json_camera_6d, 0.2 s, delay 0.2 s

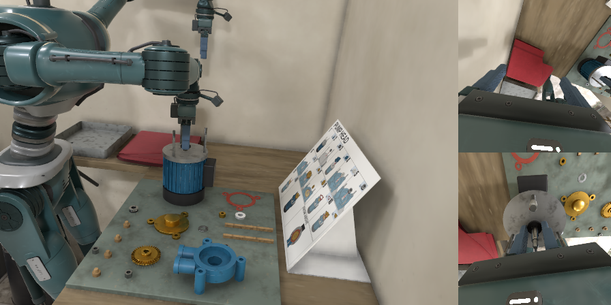R -125 -28 1013, -8 93 36, 10 37 -92, 29. L -96 -367 1297, -8 92 38, 10 38 -92, 110. Base. Camera 553, 8 -92 -38
{"right": {"position": [-0.125, -0.028, 1.013], "rotation": [0.992, 0.040, 0.120, 0.096, 0.369, -0.925], "gripper": 0.029}, "left": {"position": [-0.096, -0.367, 1.297], "rotation": [0.992, 0.039, 0.120, 0.096, 0.383, -0.919], "gripper": 0.110}, "base": [0.000, 0.000, 0.000]}

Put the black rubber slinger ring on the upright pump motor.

{"right": {"position": [-0.126, -0.020, 1.017], "rotation": [0.992, 0.040, 0.120, 0.097, 0.369, -0.924], "gripper": 0.023}, "left": {"position": [-0.096, -0.367, 1.297], "rotation": [0.992, 0.039, 0.120, 0.096, 0.383, -0.919], "gripper": 0.110}, "base": [0.000, 0.000, 0.000]}
